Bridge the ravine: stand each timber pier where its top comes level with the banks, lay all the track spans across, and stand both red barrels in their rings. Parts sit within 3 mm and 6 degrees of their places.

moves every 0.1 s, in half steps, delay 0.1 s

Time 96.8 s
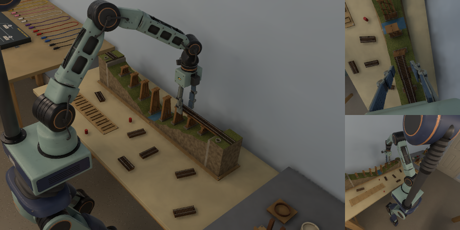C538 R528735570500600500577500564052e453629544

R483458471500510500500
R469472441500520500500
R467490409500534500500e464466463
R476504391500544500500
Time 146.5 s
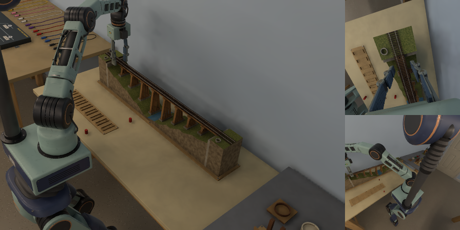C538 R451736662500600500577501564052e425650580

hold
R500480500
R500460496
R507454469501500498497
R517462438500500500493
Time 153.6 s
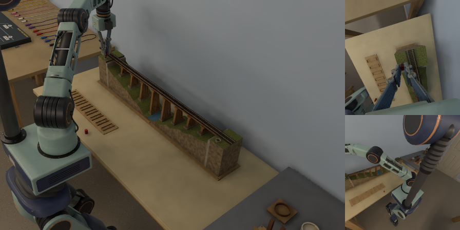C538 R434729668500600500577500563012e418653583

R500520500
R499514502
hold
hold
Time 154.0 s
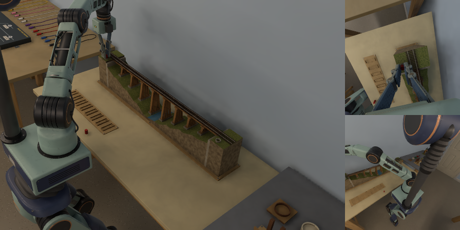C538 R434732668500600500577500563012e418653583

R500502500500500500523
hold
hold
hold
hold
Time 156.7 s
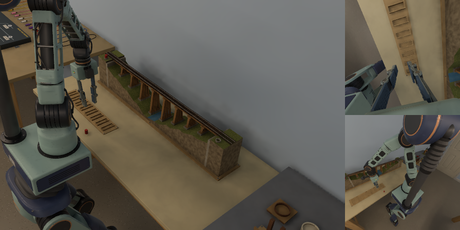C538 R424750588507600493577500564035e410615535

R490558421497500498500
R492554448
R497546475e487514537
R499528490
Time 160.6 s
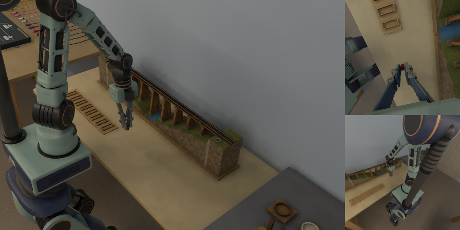C538 R470748553507599491577500564012e422612523

R600470463
R602470464e527510524
R599472465
R599470465
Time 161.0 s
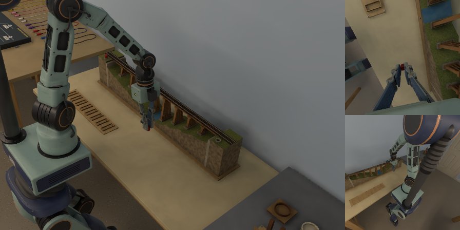C538 R492742545507599491577500563012e428613525

R599470462
R600470463
R602472464
R599472465
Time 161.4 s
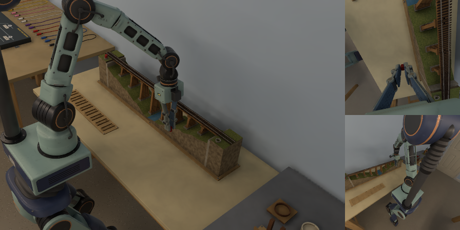C538 R514735537507599491577500564012e437617530

R600470463
R598472464
R599474465
R597480466e569542507
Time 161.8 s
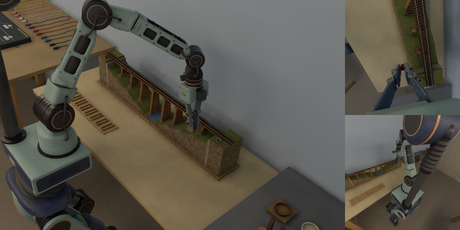C538 R536729530507599491577500564012e451623532

R591488467
R567502476
R541514483
R519514493
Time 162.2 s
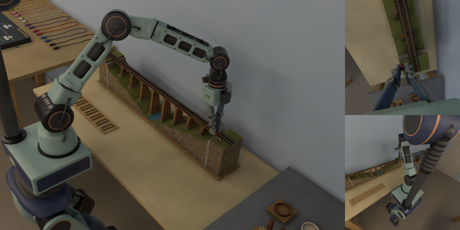C538 R554726523507599491577500563012e465632532

hold
R499500502498500499500
hold
hold
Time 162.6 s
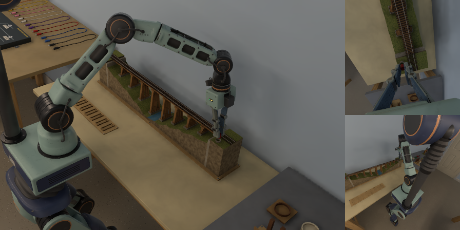C538 R557728522508599491577500563012e467634532

R499508497503500502500
R499514497
R501520498503500502500
R499520502
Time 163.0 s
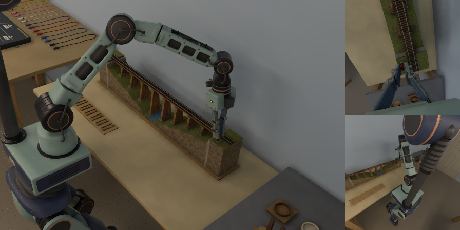C538 R556730522507599492577500563012e468634532

R500514500
hold
hold
R500500500500500500523
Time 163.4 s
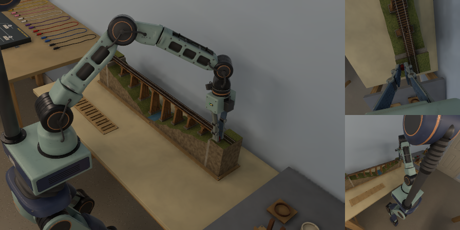C538 R556732522506600493577500564012e469635532

hold
hold
R500500500
hold
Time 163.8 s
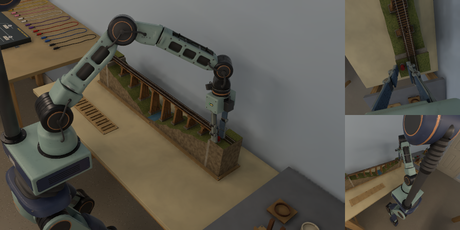C538 R556732522506600493577500563035e469635532

hold
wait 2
R500474500
R496448500500500500506
R473430498
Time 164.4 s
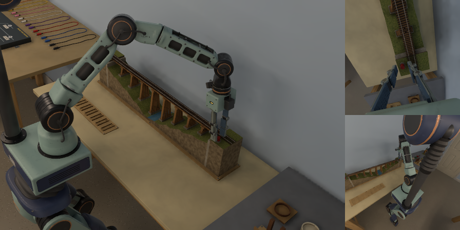C538 R556729522506600493577500564035e468634531

R449428494500500500530
R427440492
R415458492500500500531
R408470492
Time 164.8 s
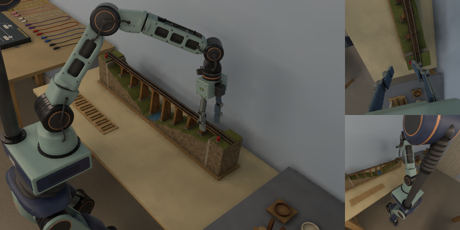C538 R544715521507599493577499564068e457625528

R408476492
R424482493
R444488496
R471494498
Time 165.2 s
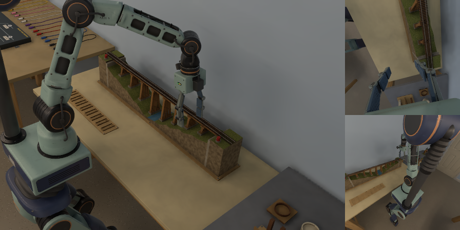C538 R527710519508599493577498564080e439615521

hold
R500502500
hold
R500500500
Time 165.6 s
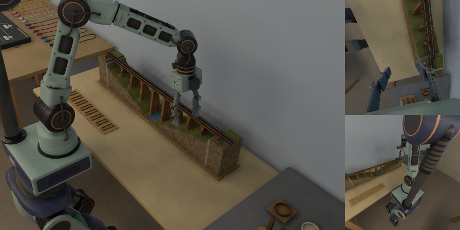C538 R524710519507599493577499564080e436614519

hold
hold
hold
hold
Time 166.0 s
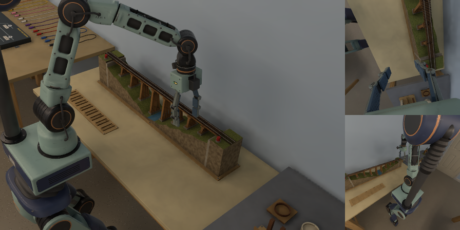C538 R524710519507599493577499564080e436614519

hold
hold
hold
hold
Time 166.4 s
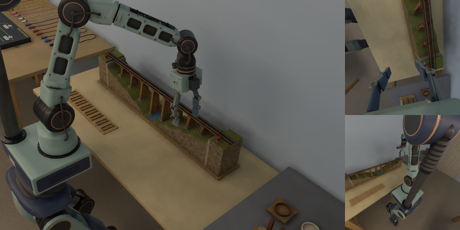C538 R524710519507599493577499564080e436614519

done
